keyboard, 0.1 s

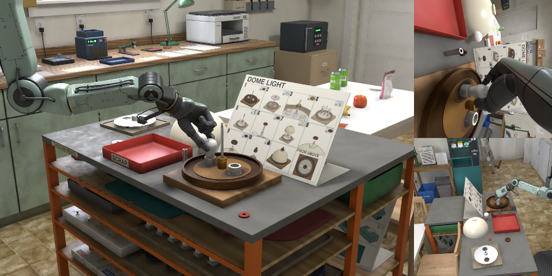R 1 493 1434, 58 79 -23, 37 0 93, 23, tips 19 27 148, 20 84 150, 8 55 75, -13 52 67. Base. Camera 606, 0 31 95, 100 1 0

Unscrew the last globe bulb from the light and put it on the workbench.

> q6 x15
